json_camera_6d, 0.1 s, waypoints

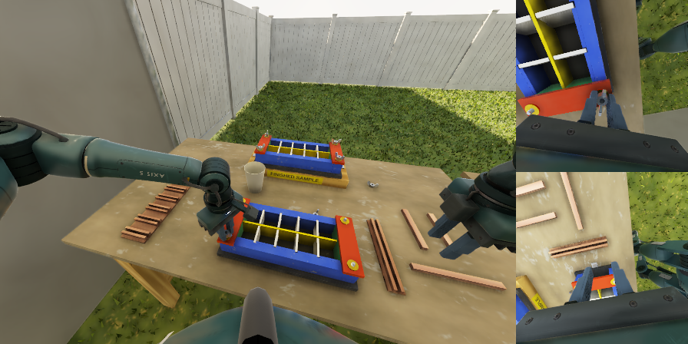R 366 139 340, 0 78 62, -24 60 -76, 34. L -90 172 487, 0 79 61, -64 47 -61, 18. Base. Head 0 38. Camera 535, 0 -79 -62
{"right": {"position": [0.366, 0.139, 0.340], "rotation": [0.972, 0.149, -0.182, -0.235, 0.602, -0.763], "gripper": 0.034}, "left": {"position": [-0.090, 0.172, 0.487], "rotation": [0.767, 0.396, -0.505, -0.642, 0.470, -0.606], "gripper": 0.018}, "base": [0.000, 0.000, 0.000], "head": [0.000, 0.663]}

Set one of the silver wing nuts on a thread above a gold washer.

{"right": {"position": [0.366, 0.139, 0.340], "rotation": [0.972, 0.139, -0.190, -0.235, 0.602, -0.763], "gripper": 0.034}, "left": {"position": [-0.090, 0.172, 0.488], "rotation": [0.776, 0.387, -0.499, -0.631, 0.472, -0.616], "gripper": 0.042}, "base": [0.000, 0.001, -0.001], "head": [0.007, 0.660]}
